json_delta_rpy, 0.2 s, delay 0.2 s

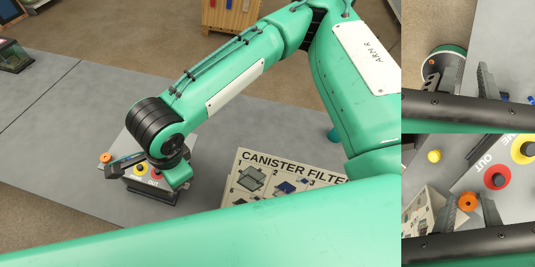R 298 19 198, -1 -1 -100, 90 44 -1, 35. L 401 503 317, -1 0 -100, 88 -48 -1, 28. Base. Camera 124 -11 636, 55 -11 -83, -19 -98 0

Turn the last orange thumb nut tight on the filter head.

{"right": {"position": {"x": 0.0, "y": 0.0, "z": 0.5}, "rotation": {"roll": 0.6, "pitch": 0.4, "yaw": 24.2}}}
